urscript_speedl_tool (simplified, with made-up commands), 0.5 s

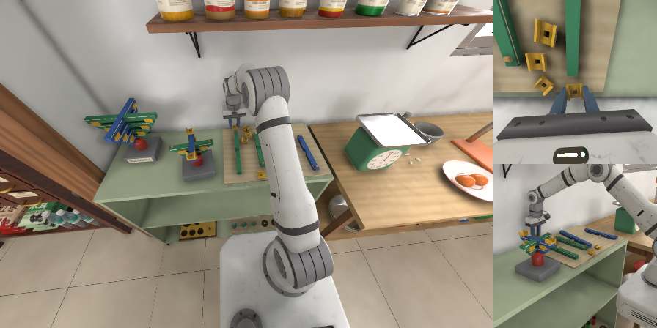R -64 565 714, -2 100 9, -98 0 -20, 29. Base. Camera 610, 0 78 62, 100 0 0

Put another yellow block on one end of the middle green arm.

speedl(in_tool([0.054, 0.037, -0.135, 0.05, 0.00, 0.56]), a=5)
rq_move(254)
set_base([0.000, 0.000, 0.000])
